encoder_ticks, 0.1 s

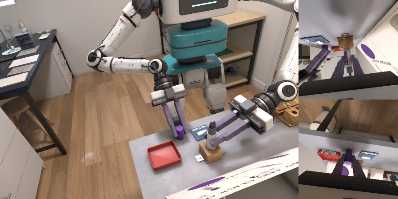R joints 22 54 -52 127 13 -64 57, 482 -201 33, 70 12 -71, -17 99 0, 29. L joints 84 10 -130 63 -133 -30 -136, 578 -126 81, 21 -92 -33, 97 22 0, 27. Torso joints 319. Base. Camera 947 -297 540, -81 1 -59, 12 98 -14
2298,2661,1456,3492,2193,1316,2697,29,3007,2163,572,2769,535,1702,506,27,319,0,0,2048

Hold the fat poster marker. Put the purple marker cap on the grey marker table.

2297,2661,1456,3492,2193,1316,2697,46,3007,2163,572,2769,535,1702,506,0,319,0,0,2048
